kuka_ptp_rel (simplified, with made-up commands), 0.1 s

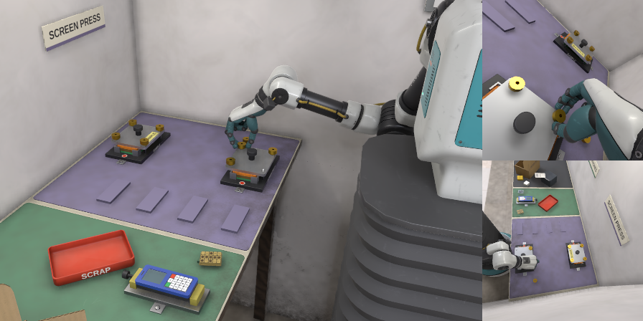R joints 5 30 102 28 -68 5, 474 -378 54, 0 0 -100, 100 3 0, 21, tips 15 26 125, 24 62 126, 6 62 126, -10 40 66, -21 39 59. Torso joints 406. Base. Camera 197 781 687, 20 -84 -50, -97 -25 4

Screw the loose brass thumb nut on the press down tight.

PTP_REL {A1 0.12, A2 -2.70, A3 0.29, A4 -6.91, A5 -1.49, A6 6.78}
GRIP(2.0)
SET_thumb({thumb_x 2.1, thumb_y 12.1, thumb_z -7.1})
SET_index({index_x -1.0, index_y -5.4, index_z -3.3})
SET_middle({middle_x -1.0, middle_y -5.5, middle_z -3.1})
SET_ring({ring_x 0.0, ring_y -1.0, ring_z -1.0})
SET_little({little_x 1.0, little_y 0.0, little_z -1.0})
